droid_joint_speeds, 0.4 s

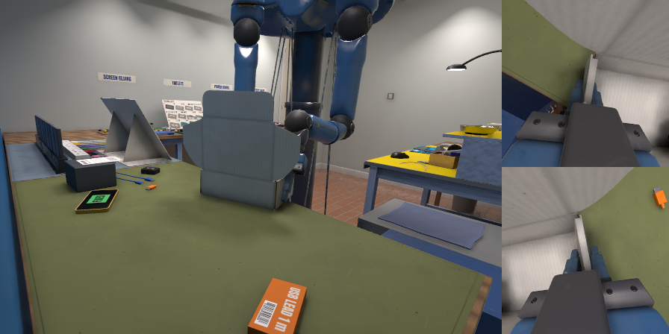R joints -24 -1 104 -13 -76 24, 509 -79 37, 50 -2 -87, 0 -100 3, 24. L joints -13 -4 105 -7 -73 15, 513 142 28, 50 1 -87, 2 -100 0, 13. Torso joints 695. Base. Camera 1169 379 272, -87 -44 -23, -46 89 4

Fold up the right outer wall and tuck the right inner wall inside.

[0.00, 0.00, 0.00, -0.01, 0.02, 0.01, 0.90, 0.00, 0.00, 0.00, 0.00, 0.00, 0.00, 0.95, 0.000, 0.000, 0.000, 0.000]
